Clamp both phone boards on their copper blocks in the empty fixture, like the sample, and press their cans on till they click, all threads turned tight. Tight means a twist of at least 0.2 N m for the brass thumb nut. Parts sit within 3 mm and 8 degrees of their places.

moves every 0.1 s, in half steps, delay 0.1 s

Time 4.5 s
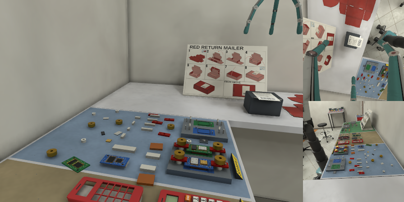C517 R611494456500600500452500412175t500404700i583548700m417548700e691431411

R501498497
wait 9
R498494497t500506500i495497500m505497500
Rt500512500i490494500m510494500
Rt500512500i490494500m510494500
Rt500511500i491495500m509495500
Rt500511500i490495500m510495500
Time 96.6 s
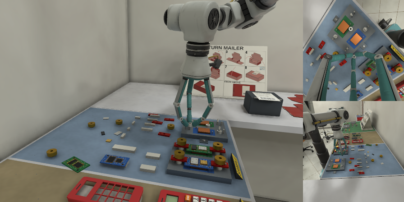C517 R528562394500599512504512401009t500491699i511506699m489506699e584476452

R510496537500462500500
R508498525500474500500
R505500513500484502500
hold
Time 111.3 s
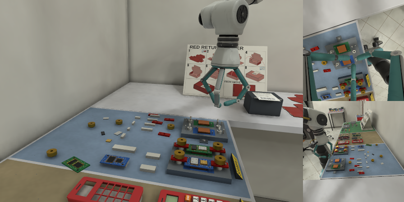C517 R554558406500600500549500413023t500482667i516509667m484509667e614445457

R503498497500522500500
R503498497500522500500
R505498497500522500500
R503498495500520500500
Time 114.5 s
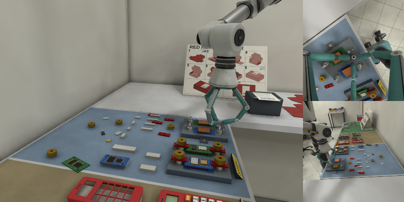C517 R554573406500600500528500404024t500482668i516509667m484509667e609455457

R503522497
R503520497
R501514496
R502506498
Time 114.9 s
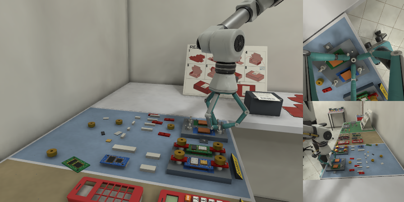C517 R554577406500600500528500404024t500482668i516509667m484509667e608457457

hold
Rt500502500i498499500m502499500
Rt500504500i496498500m504498500
Rt500504500
Rt500504500i496498500m504498500
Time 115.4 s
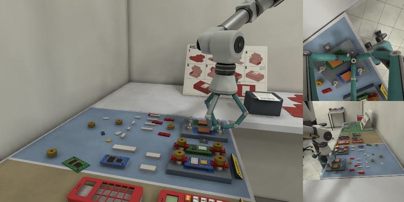C517 R554578406500600500528500404016t500486667i513507667m487507667e608457457

Rt500504501i496498500m504498500
Rt500504501i496498500m504498500
Rt500499501i500499500m500499500
Rt500501499i497498498m502498498
hold
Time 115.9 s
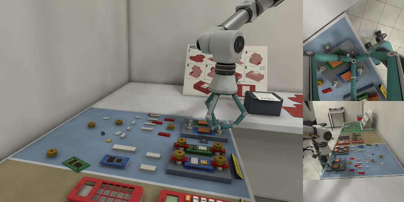C517 R554578406500600500528500404011t500488667i511506668m489506668e608457457

R502496498t500503499m504499498
R502492498t500502499
R502486498
R502482498
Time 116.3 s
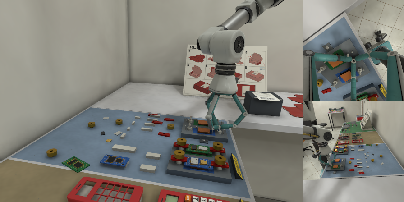C517 R554577406500600500528500404010t500489667i510506667m490506667e608457457

R501476496
R501474496
R501474496
R500478498
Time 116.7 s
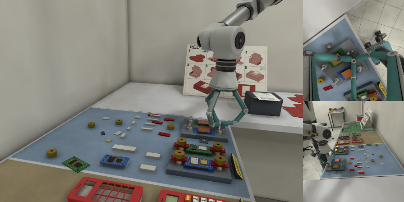C517 R554574406500600500528500404010t500489667i510506667m490506667e609454457

R500484498
hold
hold
hold
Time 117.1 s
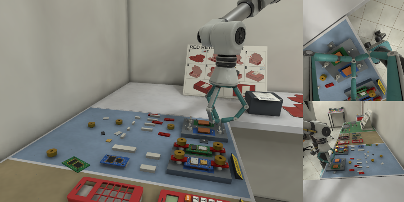C517 R554572406500600500527500404010t500489667i510506667m490506667e610453457

R502494498500494500500
R502490502500488500500
R503484505500470500500m502498499
R504480509500454500500
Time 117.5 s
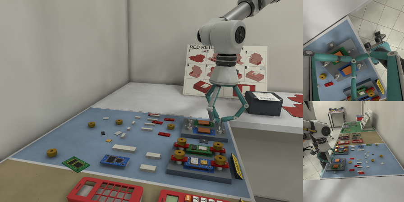C517 R554570406500600500534500406010t500489667i510506667m490506667e610452457

R505482513500440502500
R504488516500434502500
R504496516500430500500
R504502518500430500500
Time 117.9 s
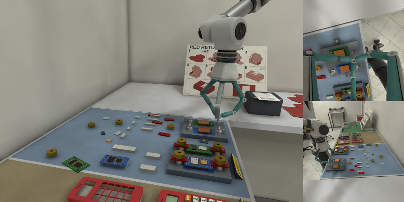C517 R555569409500600500565500424010t500489667i510506667m490505667e612449457

R506504515500434500500
R505506513500444500500
R504506507500460500500
R503506503500476500500
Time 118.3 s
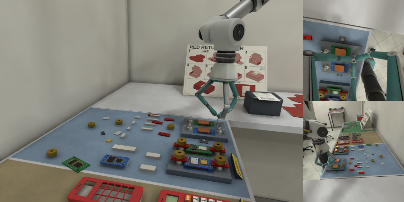C517 R555570412500600500586500449010t500489667i510506667m490505667e613448457

hold
R502502498
hold
hold
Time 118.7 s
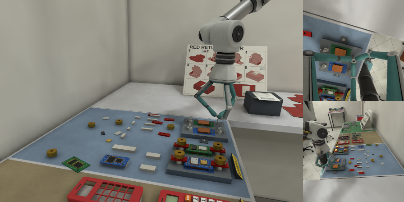C517 R555570412500600500589500454010t500489667i510506667m490505667e613448457

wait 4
R502500498
R502502498t500502499m503500499
R502506498
R500508498
R500512498
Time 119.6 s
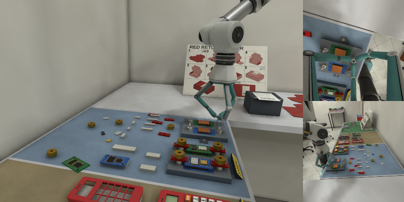C517 R555571412500600500589500454010t500489667i510506667m490506667e613448457

R502518498
R502524498
R503526497
R503524495
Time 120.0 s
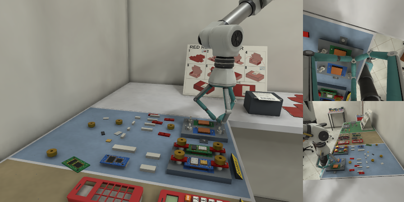C517 R555574412500600500589500454010t500489667i510506667m490506667e612450457

hold
R502506498
hold
hold
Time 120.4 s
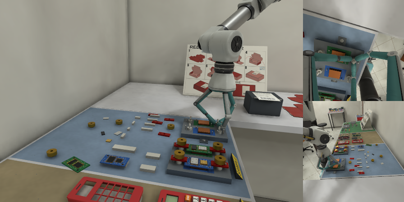C517 R555577412500600500589500454010t500489667i510506667m490506667e611452457

hold
Rt500501500i498499500m501499500
Rt500499500i499500500m501500500
Ri501500500m499501500
Rt500498500i502501500m499501500
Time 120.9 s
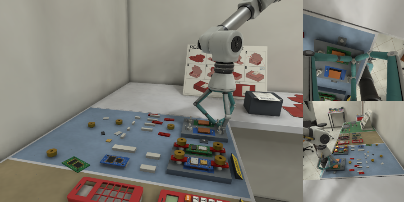C517 R555577412500600500589500454011t500488667i510506668m490506668e611452457

Rt500498500m498501500
Rt500498500i502501500m498501500
hold
Rt500499500
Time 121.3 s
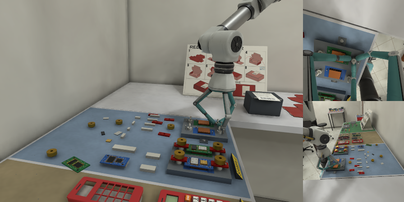C517 R555577412500600500589500454017t500485667i513507668m487508668e611452457

R502496498m499500500
R502490498
R499476496
R496458493500502500500t500499501
R480442482502510500500t500494501i505503500m495503500
